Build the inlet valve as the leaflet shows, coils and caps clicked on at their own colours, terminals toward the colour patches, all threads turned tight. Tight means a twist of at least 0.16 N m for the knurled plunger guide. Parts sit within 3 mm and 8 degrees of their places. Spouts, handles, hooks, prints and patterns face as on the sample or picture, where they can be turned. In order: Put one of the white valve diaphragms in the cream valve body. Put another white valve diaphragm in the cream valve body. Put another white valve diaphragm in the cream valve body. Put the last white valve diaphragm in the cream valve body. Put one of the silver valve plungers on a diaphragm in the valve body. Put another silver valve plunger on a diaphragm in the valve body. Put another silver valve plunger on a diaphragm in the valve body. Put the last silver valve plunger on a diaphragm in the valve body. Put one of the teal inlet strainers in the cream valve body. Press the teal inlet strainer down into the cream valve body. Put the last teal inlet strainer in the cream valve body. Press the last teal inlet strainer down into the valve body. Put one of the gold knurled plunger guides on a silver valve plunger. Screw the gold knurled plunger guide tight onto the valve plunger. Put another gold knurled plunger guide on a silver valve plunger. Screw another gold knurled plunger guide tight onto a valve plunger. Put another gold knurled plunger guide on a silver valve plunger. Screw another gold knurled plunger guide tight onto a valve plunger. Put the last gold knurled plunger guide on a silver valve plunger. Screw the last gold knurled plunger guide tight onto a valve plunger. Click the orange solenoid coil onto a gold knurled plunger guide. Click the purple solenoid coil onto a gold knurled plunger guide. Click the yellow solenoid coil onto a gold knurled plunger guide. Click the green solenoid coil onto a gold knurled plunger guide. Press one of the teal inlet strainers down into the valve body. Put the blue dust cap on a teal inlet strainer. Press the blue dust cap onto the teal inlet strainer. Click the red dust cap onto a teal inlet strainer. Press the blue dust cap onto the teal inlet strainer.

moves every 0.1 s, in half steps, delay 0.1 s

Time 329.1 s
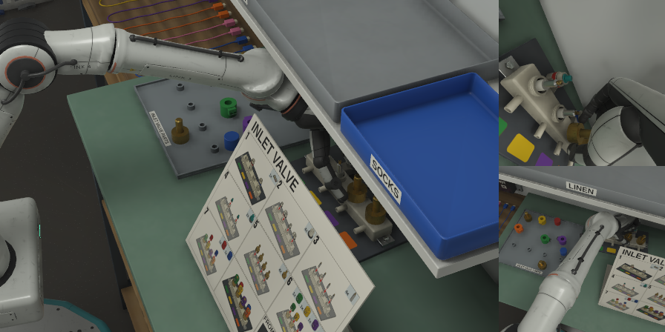C543 R549767524528579446589499545025t521534677i522599678m509562599r486557589l470555581e408683519

R498498496m500500503r500500503l501500502
Rm500500503r500500503l500501502
Rm500500503
Rt500503500i500498500m500500503
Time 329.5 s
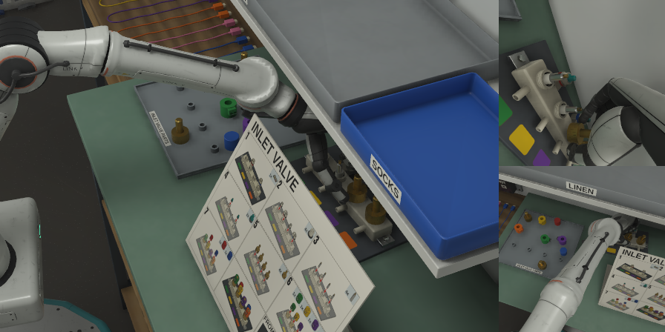C543 R549767524533579448586499552025t521534677i522599678m509561603r486557593l470555584e406681517

Rt500506500i500496500
Ri500496500
Rt500505500i500495500
Rt500499500i500495500
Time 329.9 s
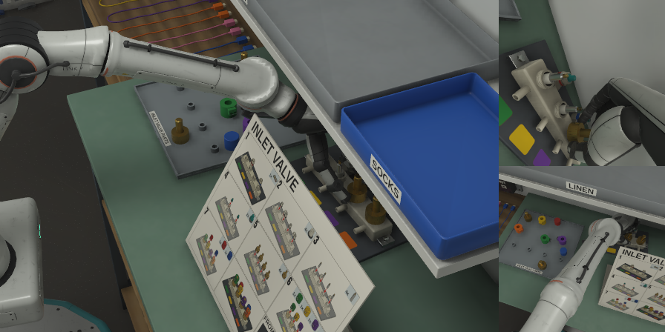C543 R549767524532579448586499551019t521538677i522596678m509561605r486557593l470556584e406681517

Ri500499500
Rt500509498i500494498m500501499r500500499l501500499
Rt501517496i501487496m500500496r500500496l501500496
Rt501521495i502482495m500500495
R498498500500498500500t502520495m500500495r500500496l501501496
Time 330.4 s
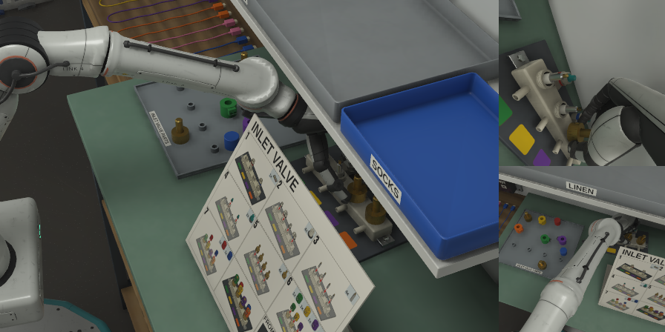C543 R549767524532579448586499551016t521539677i521593678m509562602r486557591l470556582e406681517

Rm500500495r500500496l501501496
R498498500500498500500m500500496r500500496
Rm500500496r499501496l500501497
R500496500502512500500m500500496r499501496l500501497
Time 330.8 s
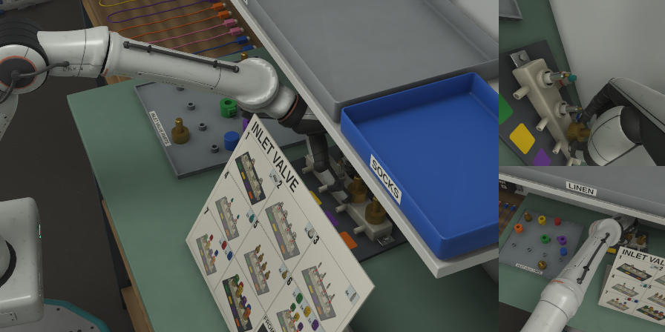C543 R549767524533579448585499553016t521540677i521593678m509562596r487557586l470557577e406681517

R504496500506532502500m500500496r500501496l500501497
R508496502510552504500m500501496r500501497l500501497
R508496502512564503500
R508496500510558502500m500502498r499502498l500501499
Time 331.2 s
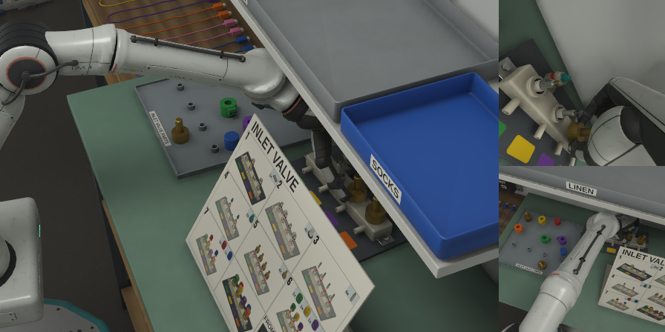C543 R549767524516583447596498527016t521540677i521593678m509563591r486558581l470558573e412687522

R506496500506542500500
R502496500502522500500
Rr500502499
hold
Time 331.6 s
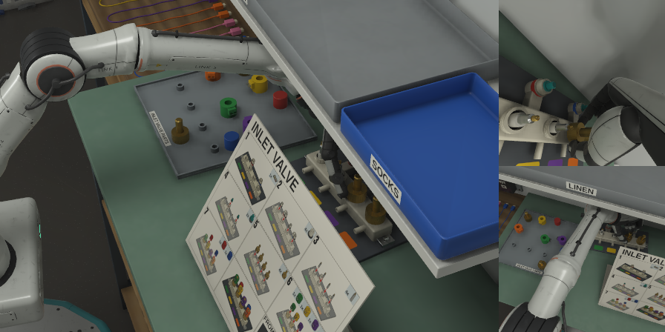C543 R550767524502586448600498501017t521540677i521593678m510564589r486559580l469559573e417691525

hold
R500498500502514498500
R502496498506530498500
R506496496510546498500
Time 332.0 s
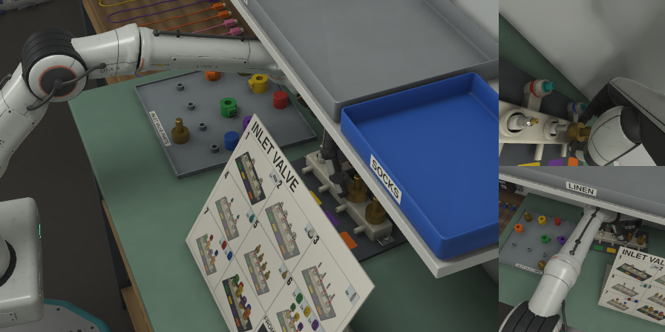C543 R550767524499586449600498493017t520540677i521593678m510564589r486561579l469559573e420694526

R506496494512558497500
R506496496510552498500
R504496496506538498500
R500496496502522498500
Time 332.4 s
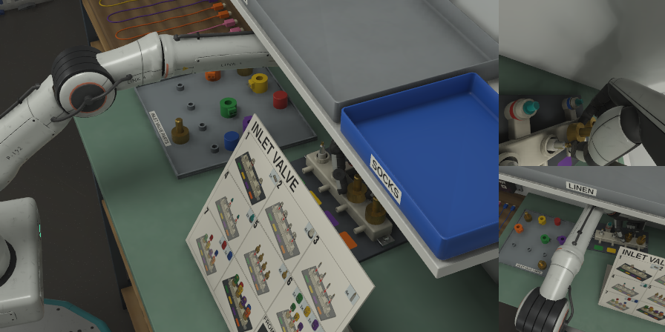C543 R550767524484590459592498460018t520539677i521592677m510564589r486561579l469559573e428705529

hold
hold
R500498500500502500500t503516496i502487497
R500498500498500500500t501506499i501495499
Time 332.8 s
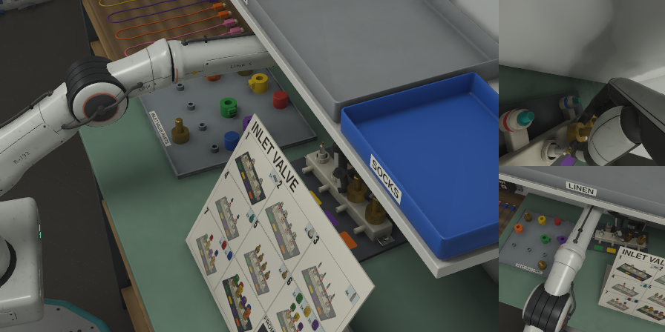C543 R550767524481590461587497452017t520539677i521592678m510564589r486561579l469559573e432710530

R498498500496482502500t500499500i500501500
R496498502494460504500t500499500i500501500
R492498502490446502500t500499500i500502500
R490500502488438501500t500498500i500502500
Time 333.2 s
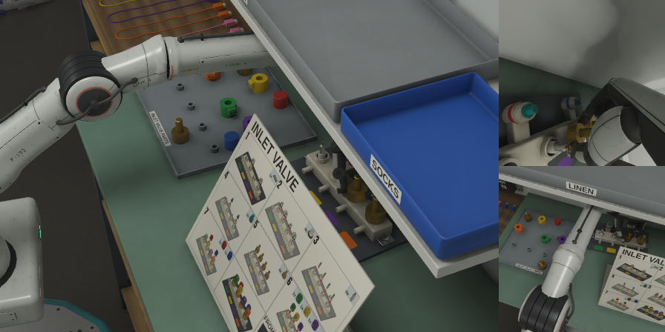C543 R550767524485589456594498465020t520537677i521594678m510564589r486561579l469559573e428704529

R488500503488434501500t500497500i500503500
R488500501490430498500t501496500m500499505r500498503l500499502
R486500501488426499500t501498499i500502500m500498510r500497509l500499505
R486500499490434496500m499497511r500499507l500498504
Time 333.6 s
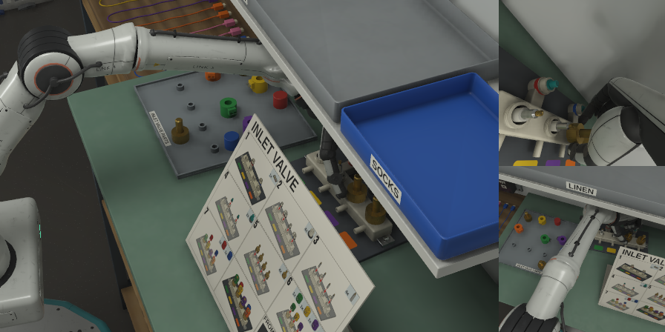C543 R550767524509583445599498514025t520534677i521597678m509564591r486560580l469559573e414688523

R490500496494446496500t501501500i500501500m499498506r500499504l501498507
R494500496498468496500m500499504r500500503
R496500496m500500503l500501504
R496500498502498500500m500501503r500500503l500500503
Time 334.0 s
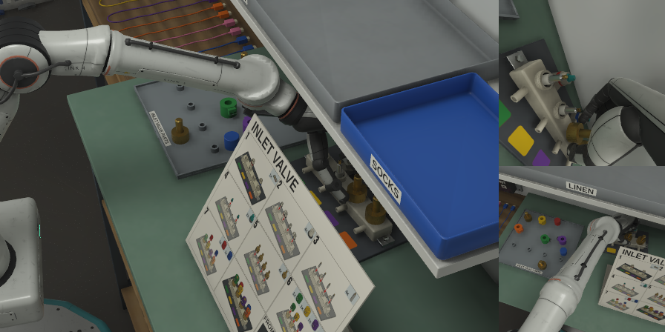C543 R549767524533578447586499551024t521534677i521599678m509560602r486558589l469556582e406681517

Rm500501502r500500503
Rm500501502r500500503l501499501
Rt500502500r500499503l501499501
Rt500505500i500496500
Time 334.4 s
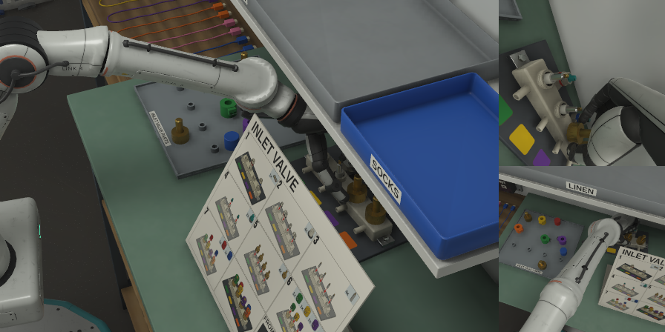C543 R549767524533579448586498552024t521535677i521599678m509561604r486558593l469556584e405681517

Rt500505500
Rt500505500i500496500
Rt500499500i500496500
Rt500499500i500496500
